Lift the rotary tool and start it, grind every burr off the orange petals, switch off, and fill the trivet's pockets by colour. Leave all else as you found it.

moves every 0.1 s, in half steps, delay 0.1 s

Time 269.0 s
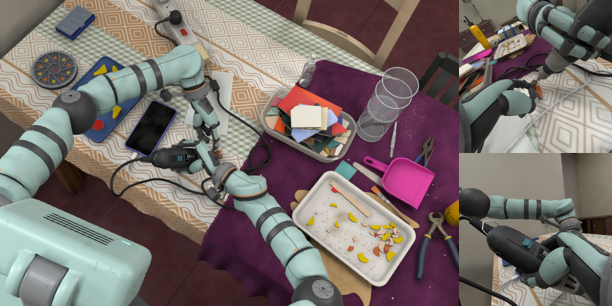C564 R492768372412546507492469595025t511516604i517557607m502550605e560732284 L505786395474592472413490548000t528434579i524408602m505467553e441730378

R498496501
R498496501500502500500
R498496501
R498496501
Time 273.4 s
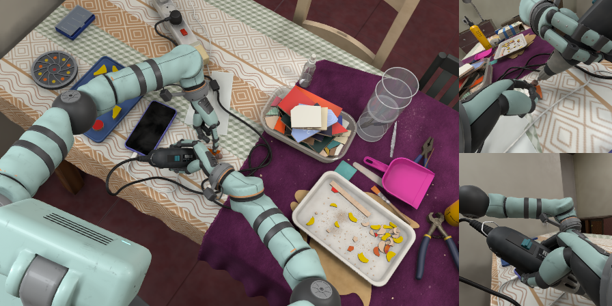C564 R491769373412547509494469595025t511516604i517557607m502549605e559734284 L505786395474592472413490548000t528434579i524408602m505467553e441730378

hold
hold
hold
hold
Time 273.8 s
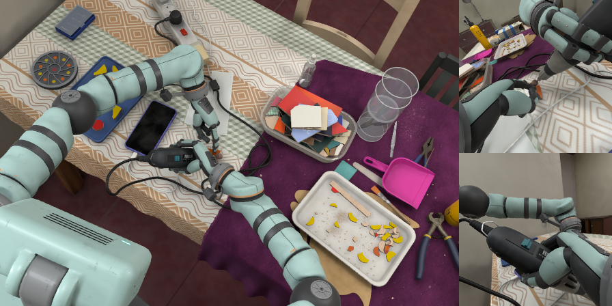C564 R491769373412547509494469595025t511516604i517557607m502549605e559734284 L505786395474592472413490548000t528434579i524408602m505467553e441730378

R502496499500498500500
hold
hold
R502496499499498498500
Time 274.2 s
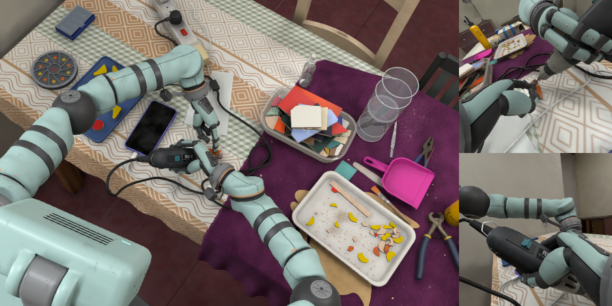C564 R491768372412547509493469595025t511516604i517557607m502549605e559733284 L505786395474592472413490548000t528434579i524408602m505467553e441730378

hold
R503496500500498500500
hold
R502498499
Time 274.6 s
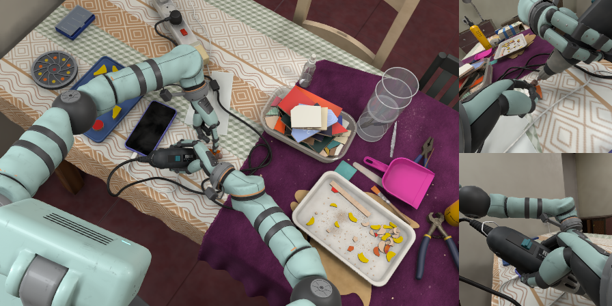C564 R491768372412547507492469595025t511516604i517557607m502549605e559733285 L505786395474592472413490548000t528434579i524408602m505467553e441730378

R502498499500498500500
hold
R502496499500498500500
R500496497 Li494510503
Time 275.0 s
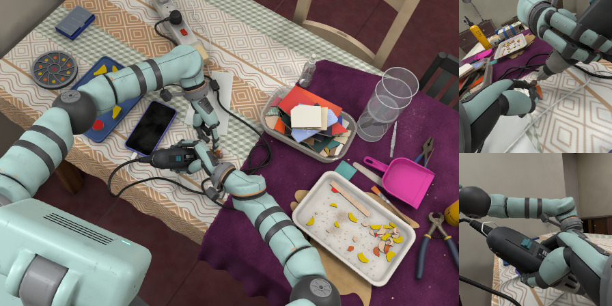C564 R491769372412547507491469595025t511516604i517557607m502549605e559733285 L505786395474592472413490548000t528434579i524408602m505467553e441730378

R500496497499498498500
R502496499
R503496497500498500500
hold
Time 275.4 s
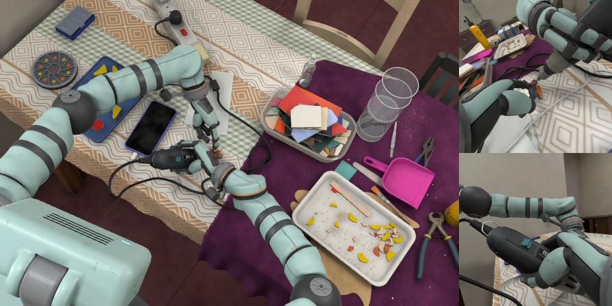C564 R491769372412547505489470595025t511516604i517557607m502549605e559732285 L505786395474592472413490548000t528434579i524407602m505467553e441730378

R502496499500498500500
hold
hold
hold
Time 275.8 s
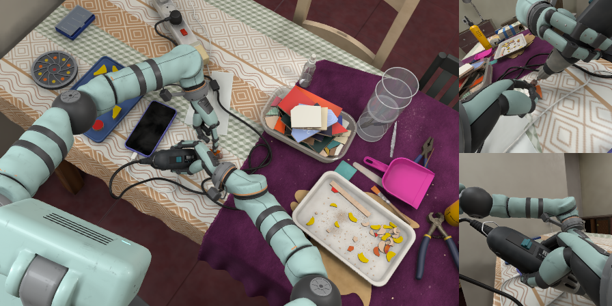C564 R491769372412547504489469595025t511516604i517557607m502549605e559732285 L505786395474592472413490548000t528434579i524407602m505467553e441730378

hold
Li494511502
R502498499500498500500
hold
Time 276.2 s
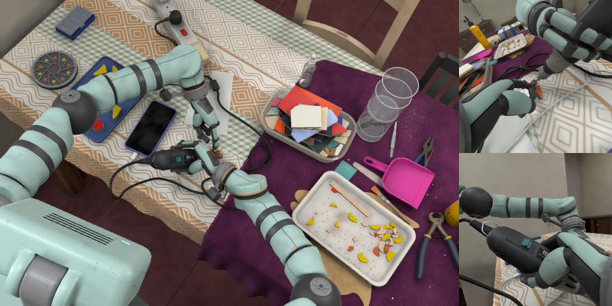C564 R491769372412547504488469595025t511516604i517557607m502549605e559732285 L505786395474592472413490548000t528434579i524408602m505467553e441730378

R503496500502498499500 Li494511503
R502496499 Li494510503
R502496499500498500500
hold
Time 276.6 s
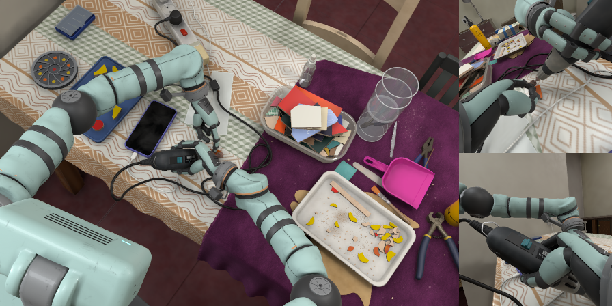C564 R492769371412547503487469594025t511516604i517557607m502549604e559732286 L505786395474592472413490548000t528434579i524408601m505467553e441730378

R502496499500498500500
Li494511504
R502496499500498500500
Li494512504
